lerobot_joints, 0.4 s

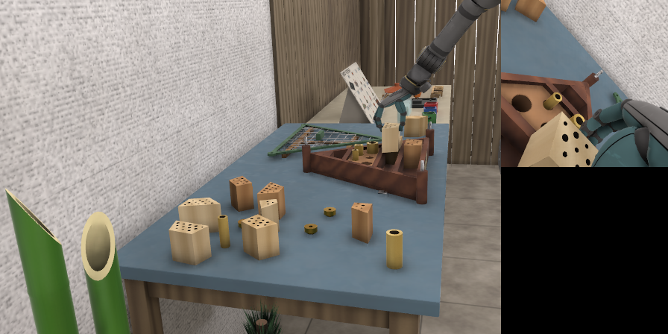R joints 14 17 -19 120 70 26 -92, 456 -170 134, 0 0 -100, 100 1 0, 37, tips 13 13 104, 20 63 105, 5 63 105. Torso joints 583. Base. Camera 291 1367 491, 35 -89 -28, -93 -35 -8
{"j1.pos": 14.4, "j2.pos": 17.5, "j3.pos": -19.4, "j4.pos": 120.4, "j5.pos": 69.7, "j6.pos": 26.1, "j7.pos": -92.0, "grip.pos": 47, "thumb_x.pos": 12.8, "thumb_y.pos": 13.3, "thumb_z.pos": 104.4, "index_x.pos": 20.2, "index_y.pos": 63.4, "index_z.pos": 105.4, "middle_x.pos": 4.9, "middle_y.pos": 63.4, "middle_z.pos": 104.7, "t1.pos": 583.4, "forward.pos": 0.0, "left.pos": 0.0, "turn_left.pos": 0.0}

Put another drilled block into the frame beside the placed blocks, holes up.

{"j1.pos": 15.7, "j2.pos": 19.2, "j3.pos": -18.1, "j4.pos": 120.6, "j5.pos": 73.7, "j6.pos": 25.5, "j7.pos": -96.2, "grip.pos": 29, "thumb_x.pos": 14.5, "thumb_y.pos": 35.3, "thumb_z.pos": 99.3, "index_x.pos": 19.2, "index_y.pos": 51.8, "index_z.pos": 103.2, "middle_x.pos": 4.6, "middle_y.pos": 52.8, "middle_z.pos": 101.7, "t1.pos": 583.5, "forward.pos": -0.1, "left.pos": 0.1, "turn_left.pos": 0.0}
